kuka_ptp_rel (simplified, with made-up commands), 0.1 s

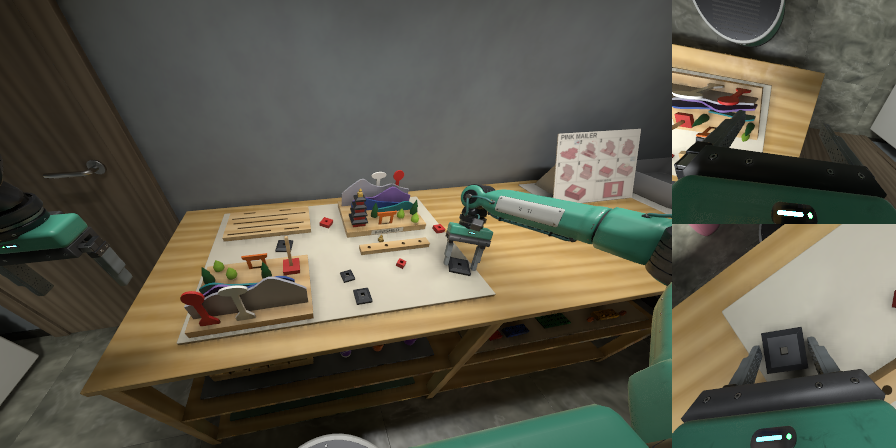R joints 89 63 -105 81 -71 93 -139, 536 -469 27, -39 19 -90, 43 90 0, 68. L joints 116 74 -95 124 107 -102 51, 431 363 255, 0 0 -100, 0 100 0, 110. Torso joints 544. Base. Head -9 39. Camera 139 -14 566, 76 -12 -63, -16 -99 0

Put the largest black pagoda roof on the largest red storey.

R: GRIP(46.8)
